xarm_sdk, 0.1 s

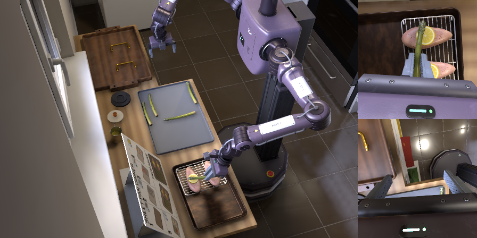R 468 -265 153, -10 -15 -98, -99 5 9, 110. L 456 469 76, 44 -5 -90, -11 -99 0, 12. Base. Camera 803 1324 1592, -16 -61 -78, -96 26 -1
right.set_servo_cartesian([467.9, -264.7, 152.8, 174.5, -9.0, -92.1])
right.set_gripper_position(850)
left.set_servo_cartesian([455.9, 469.4, 76.2, -179.8, -26.5, -6.7])
left.set_gripper_position(96)
base.move(0.0, 0.0, 0.0)

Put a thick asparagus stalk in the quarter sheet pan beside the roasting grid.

right.set_servo_cartesian([468.0, -264.7, 152.7, 174.5, -8.9, -92.1])
left.set_servo_cartesian([443.7, 491.9, 69.1, -179.8, -26.4, -0.7])
left.set_gripper_position(69)
base.move(0.0, 0.1, 0.0)
